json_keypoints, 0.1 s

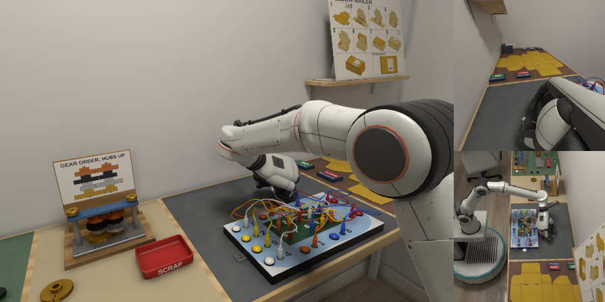R 739 -203 22, 50 -25 -83, -45 -89 -1, 8, tips 24 45 154, 25 88 157, 9 62 105, -14 57 94, -30 55 84. Base. Camera 90 313 419, 84 -44 -31, -48 -88 -3
{"arm": {"points": [678.9, -173.1, 120.7, 745.9, -190.7, 21.7, 733.1, -215.8, 21.5], "thumb": [24.2, 45.4, 154.4], "index": [25.3, 88.2, 156.6], "middle": [9.2, 61.6, 105.1], "ring": [-14.0, 57.4, 94.0], "little": [-30.2, 55.3, 84.3]}, "base": [0.0, 0.0, 0.000]}

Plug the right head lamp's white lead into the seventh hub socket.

{"arm": {"points": [681.3, -175.2, 104.5, 748.8, -192.7, 5.8, 736.3, -217.5, 5.6], "thumb": [24.2, 45.7, 154.3], "index": [25.2, 88.0, 156.5], "middle": [9.1, 61.8, 104.4], "ring": [-14.0, 57.5, 94.0], "little": [-29.9, 55.3, 84.3]}, "base": [-0.1, 0.1, 0.000]}
